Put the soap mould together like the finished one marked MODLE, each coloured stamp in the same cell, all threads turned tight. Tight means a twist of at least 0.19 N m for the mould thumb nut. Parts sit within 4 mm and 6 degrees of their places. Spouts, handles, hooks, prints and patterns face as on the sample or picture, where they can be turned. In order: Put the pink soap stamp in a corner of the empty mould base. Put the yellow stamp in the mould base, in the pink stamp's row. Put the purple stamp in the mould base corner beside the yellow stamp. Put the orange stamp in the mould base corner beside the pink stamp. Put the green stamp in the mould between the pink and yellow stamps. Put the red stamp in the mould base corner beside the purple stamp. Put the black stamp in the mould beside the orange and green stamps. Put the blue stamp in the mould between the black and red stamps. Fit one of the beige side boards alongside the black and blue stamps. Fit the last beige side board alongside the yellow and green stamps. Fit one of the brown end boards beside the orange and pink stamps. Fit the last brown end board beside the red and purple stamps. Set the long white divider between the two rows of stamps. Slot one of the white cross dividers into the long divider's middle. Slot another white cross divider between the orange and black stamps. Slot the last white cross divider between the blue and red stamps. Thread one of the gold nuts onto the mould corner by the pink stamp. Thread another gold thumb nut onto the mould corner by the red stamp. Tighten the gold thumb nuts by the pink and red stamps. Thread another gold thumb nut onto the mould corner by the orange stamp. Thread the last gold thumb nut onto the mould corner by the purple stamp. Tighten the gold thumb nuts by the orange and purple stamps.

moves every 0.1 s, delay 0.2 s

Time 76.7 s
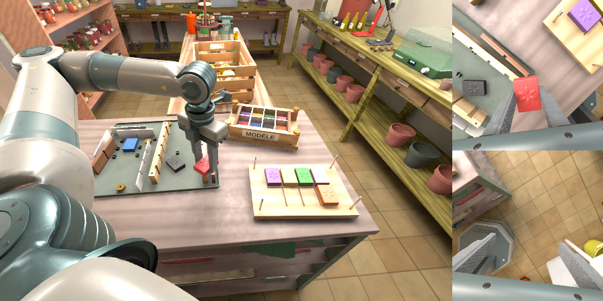C545 R631598257500600500583500444128e656544177 L490615351500600500584500445046e410546368 E534545

L569499483500477499500e581493519
L568500483500477499500
L567501484500477499500
L562506485500479499500
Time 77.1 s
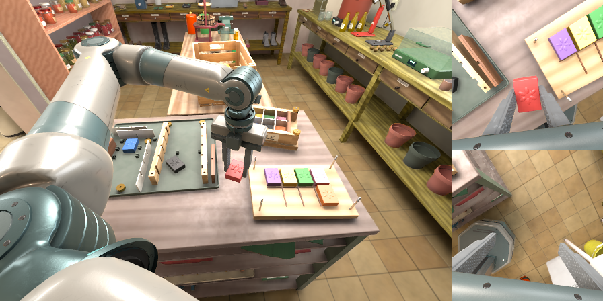C545 R631598257500600500583500444128e656544177 L513615346500600500595500469046e436544375 E534545

L556514486501481499500
L544525489501485499500
L531534492501488499500
L516538495500493499500
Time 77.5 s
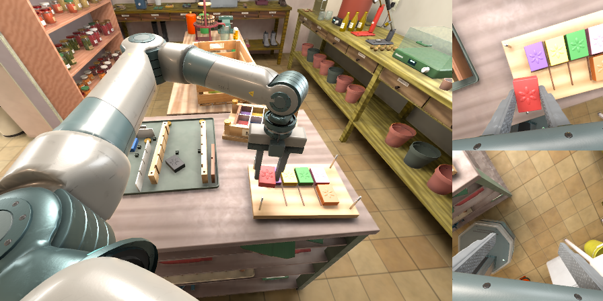C545 R631598257500600500583500444128e655544177 L535618341499600500600501495046e458546376 E534545

L506536498e509522499
L500528499e504517499
L499520499e503511499
L499511500
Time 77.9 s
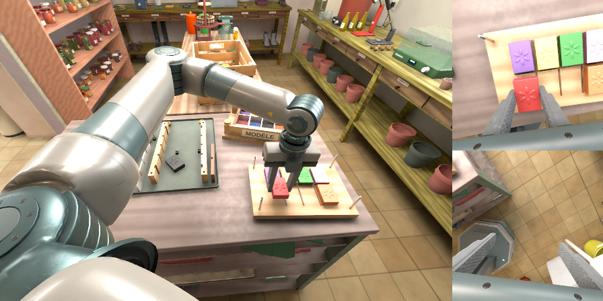C545 R631598257500600500583500444128e655544177 L539630340500600500600500501046e463554376 E534545

hold
hold
hold
hold
